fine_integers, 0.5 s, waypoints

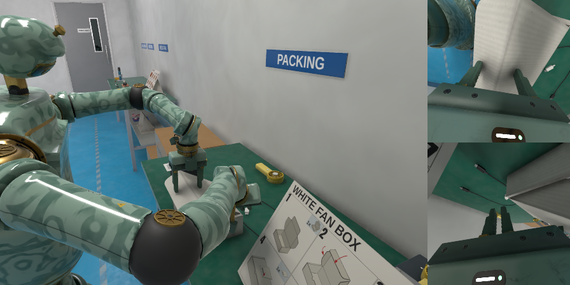R 601 -166 140, 49 45 -75, -82 52 -23, 11. L 476 -9 157, -5 0 -100, 100 -1 -5, 70. Base. Camera 259 -729 605, 37 85 -37, 91 -41 -2
60072,-16587,13992,-12577,20664,1776,1100,47553,-852,15651,-22079,-21811,546,6955,0,0,0

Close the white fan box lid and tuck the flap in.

64533,-6532,10992,-18372,20372,2610,0,47588,-800,15602,-22003,-21737,741,6956,-14,3,-4
